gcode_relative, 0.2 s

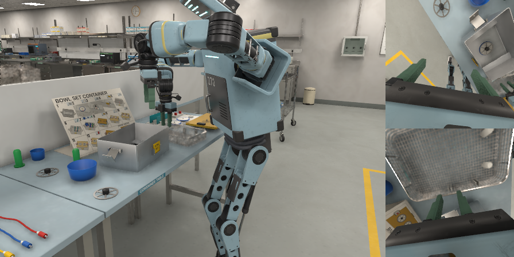R 288 -200 97, 0 0 -100, -60 80 1, 34. L 432 218 304, 0 0 -100, 0 -100 0, 110. Base. Camera 577 1258 510, -28 -92 -28, -96 29 1

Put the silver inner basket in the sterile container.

T1 G91 G1 X0.0 Y0.0 Z0.0 A0.0 B0.0 C0.3 S33.8
